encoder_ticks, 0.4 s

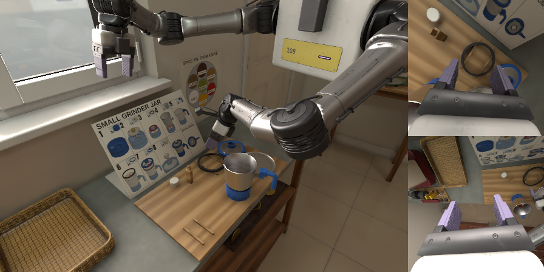R joints 82 32 -64 82 -108 102 117, 642 -210 460, 21 1 -98, -94 -29 -20, 66. L joints 65 1 -108 102 36 -66 -113, 351 -159 150, 29 -35 -89, -76 -65 1, 66. Torso joints 593. Base. Camera 776 465 645, -44 -72 -53, -84 54 -3
2987,2416,1317,2976,814,3204,3379,66,2786,2057,814,3212,2455,1297,766,66,593,0,0,2048

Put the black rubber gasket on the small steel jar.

2986,2416,1318,2976,814,3203,3379,65,2721,2015,766,3081,2382,1407,732,66,593,0,0,2048
